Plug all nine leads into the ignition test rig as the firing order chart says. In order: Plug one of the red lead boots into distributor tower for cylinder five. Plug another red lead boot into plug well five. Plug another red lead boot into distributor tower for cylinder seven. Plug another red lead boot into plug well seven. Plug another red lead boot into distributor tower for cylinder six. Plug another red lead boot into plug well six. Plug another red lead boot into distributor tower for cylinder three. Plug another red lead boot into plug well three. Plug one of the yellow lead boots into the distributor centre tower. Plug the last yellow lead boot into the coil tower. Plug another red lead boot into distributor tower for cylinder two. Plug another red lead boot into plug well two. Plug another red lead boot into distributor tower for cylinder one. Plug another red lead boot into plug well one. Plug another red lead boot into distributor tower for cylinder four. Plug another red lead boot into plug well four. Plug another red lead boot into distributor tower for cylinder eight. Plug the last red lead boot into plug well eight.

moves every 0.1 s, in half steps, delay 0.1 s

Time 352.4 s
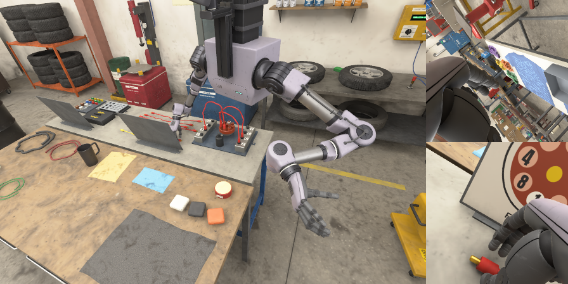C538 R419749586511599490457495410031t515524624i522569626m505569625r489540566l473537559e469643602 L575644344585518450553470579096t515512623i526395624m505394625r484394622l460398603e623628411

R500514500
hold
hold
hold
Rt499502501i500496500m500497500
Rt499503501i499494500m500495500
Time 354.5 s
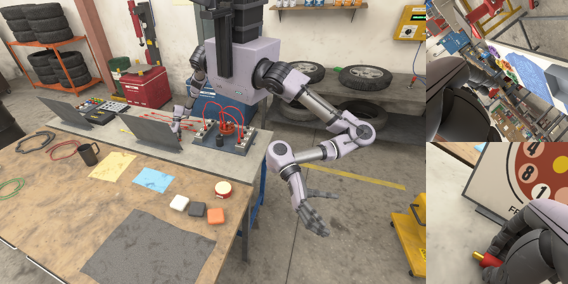C538 R418751587511599490457495410012t515532624i521558625m505558625r489540560l473537555e468645600 L575644344585518450553470579096t515512623i526395624m505394625r484394622l460398603e623628411

Rt504531487r500501498l500501498
R498490498500500500500
R498470502
R497450506500496502500i499484493r500501498l500501499
R497438510495490509500
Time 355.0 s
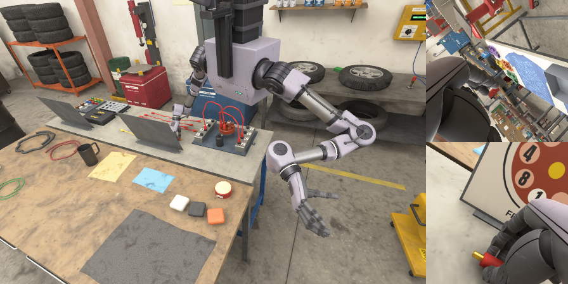C538 R418746587510599490458495409012t515532624i521558625m505558625r488541557l473539552e469638605 L575644344585518450553470579096t515512623i526395624m505394625r484394622l460398603e623628411

R495440509489482517500
R494448511486478522500r500501500l500501499
R494458513484476526500
R496464516484476528500
R496468516484476528500
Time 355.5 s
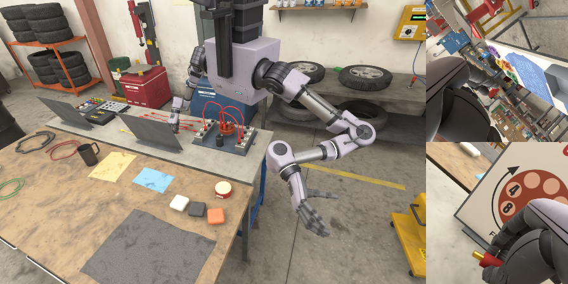C538 R416733590494598479478478405012t515532624i521558625m505558625r488543556l472540551e467629611 L575644344585518450553470579096t515512623i526395624m505394625r484394622l460398603e623628411

R496468516486476526500
R496468514486476526500
R496468516486478528500t504528489i499485494m500487494
R496468516486478528500t504529488i499484494m500486493
R496466514488478528500t503528489i499485494
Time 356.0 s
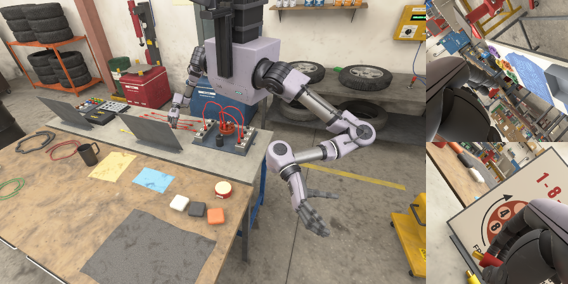C538 R414724593476590464506464407012t516532624i521559625m505558625r488543556l472540551e466629611 L575644344585518450553470579096t515512623i526395624m505394625r484394622l460398603e623628411

R494466513488478528500t503530488i499484494
R494466513488478528500t503528489i499485494m500487494
R494466513488480528500t502522492i499488495m500490495r500501499
R490466513490480529500
R490470511490482525500t502524492i499487495m500489495
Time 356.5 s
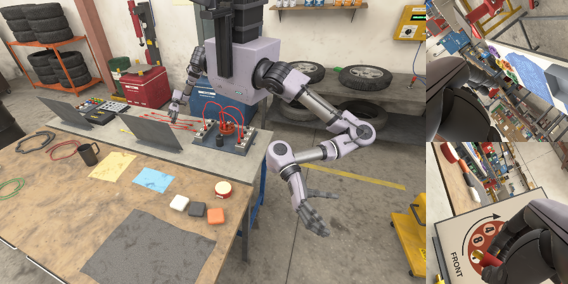C538 R412714596462577449533460414012t516531624i521559625m505558625r488544555l472540551e464630610 L575644344585518450553470579096t515512623i526395624m505394625r484394622l460398603e623628411

R493476507493486519500t502527490i499485495m500488494
R495486505496492512500t502522492i499488495m500490495
R497494504i499487495
R500498500498500502500
hold
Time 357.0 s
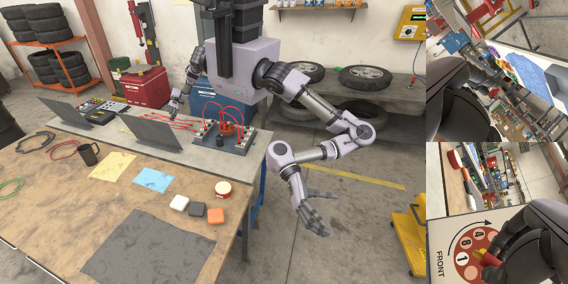C538 R411711597458572444543461418012t516531624i521559625m505558625r488544555l472540551e463631609 L575644344585518450553470579096t515512623i526395624m505394625r484394622l460398603e623628411

Rt501522492
hold
Rt501525491i499486495m500489495
Rt501522492i499487495m500490495 B498501495
Rt501523492 B493505484
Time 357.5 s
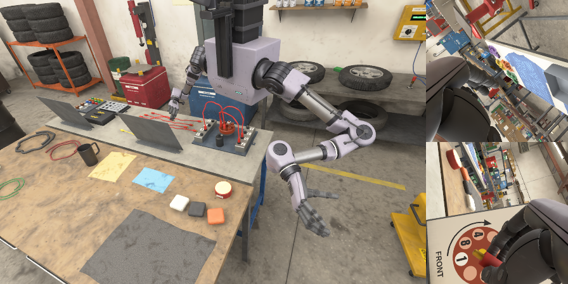C538 R411711598458571444542461418012t516531624i521559625m505558625r488544555l472540551e463631609 L575644343585518450553470579096t515512623i526395624m505394625r484394622l460398603e622628411

Rt501522492 B487512469
B482518455
B477523442
Rt502522492 B473526433
B471528427
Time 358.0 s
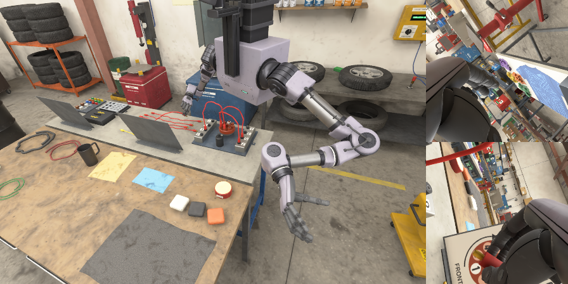C538 R443710616449571452527461412012t516531624i521559625m505558625r488544555l472540551e496631618 L560644338575518436566470569096t515512623i526395624m505394625r484394622l460398603e619629396

B470529425
B471529426
B472527430
B475524437
B479520447
